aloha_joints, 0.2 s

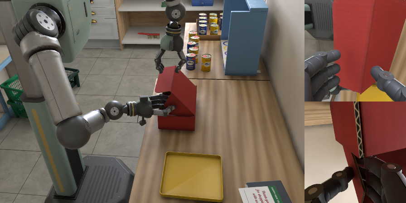R joints 38 44 -115 116 79 -22 -58, 493 -108 922, 95 30 -9, -30 95 4, 0, tips 0 -9 144, 23 4 147, 0 5 146, -23 6 147. L joints 106 15 -102 98 -76 21 -7, 477 -1 1036, -11 -9 -99, 99 -3 -11, 46, tips 0 33 145, 23 -31 146, 0 -31 147, -23 -31 147. Torso joints 777. Base. Camera 573 -1073 1642, -13 80 -58, 99 13 -5
[1.850, 0.254, -1.774, 1.705, -1.321, 0.367, -0.123, 0.37, 0.000, 0.033, 0.145, 0.023, -0.031, 0.146, 0.000, -0.031, 0.147, -0.023, -0.031, 0.147, 0.667, 0.760, -2.001, 2.017, 1.378, -0.390, -1.019, 0.00, 0.000, -0.009, 0.144, 0.023, 0.004, 0.147, 0.000, 0.005, 0.146, -0.023, 0.006, 0.147, 0.777, 0.000, 0.000, 0.000]

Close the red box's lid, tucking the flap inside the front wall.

[1.892, 0.077, -1.864, 1.569, -1.299, 0.448, -0.107, 0.37, 0.000, 0.033, 0.145, 0.023, -0.030, 0.147, 0.000, -0.031, 0.147, -0.023, -0.031, 0.146, 0.667, 0.760, -2.001, 2.018, 1.379, -0.389, -1.018, 0.00, 0.000, 0.014, 0.131, 0.023, -0.012, 0.139, 0.000, -0.010, 0.139, -0.023, -0.014, 0.136, 0.777, 0.000, 0.000, 0.000]
